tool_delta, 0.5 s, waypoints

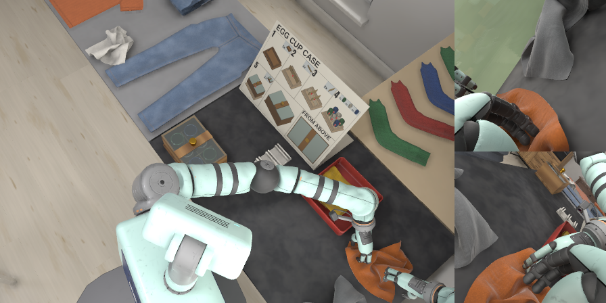R 471 1152 131, -3 100 3, -69 -4 72, 48, tips 12 9 104, 18 69 105, 3 69 105. L 394 1215 244, 1 100 -3, -31 3 95, 33, tips 13 -18 104, 18 -63 105, 4 -64 105. Base. Camera 1228, 0 90 43, 100 0 0

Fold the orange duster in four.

R500500500500500500501t500500500i499500500m500500500 L500501503500500500480t502484496i500510498m500505499 B500500500
